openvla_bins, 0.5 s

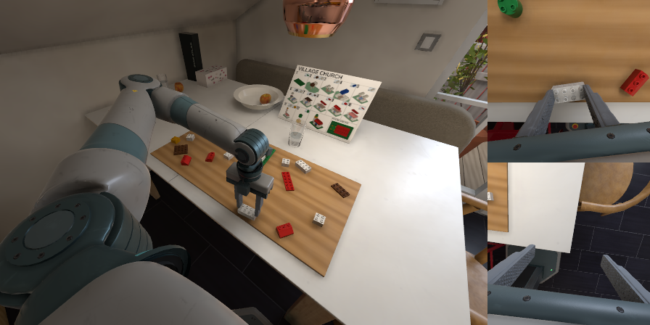R 471 169 175, 0 73 69, 78 43 -45, 128. L 16 151 617, 0 73 69, 87 34 -36, 57. Base. Head 38 43. Camera 575, 0 -73 -69

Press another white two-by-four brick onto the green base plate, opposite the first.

128 128 128 128 128 128 255 131 92 112 128 128 128 93 128 128 128 128 128
